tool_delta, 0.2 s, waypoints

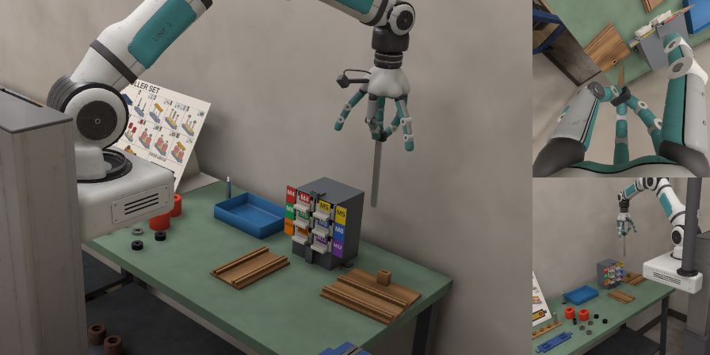R 271 474 1425, 0 100 0, 64 0 77, 10, tips 0 -12 146, 89 -29 145, 7 11 145, -7 11 145, -89 -29 145. Base. Camera 852, 2 38 92, 100 -4 0

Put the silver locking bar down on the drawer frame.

R548493486502500503501t500527480i501500500m495478486r505477485l500500500
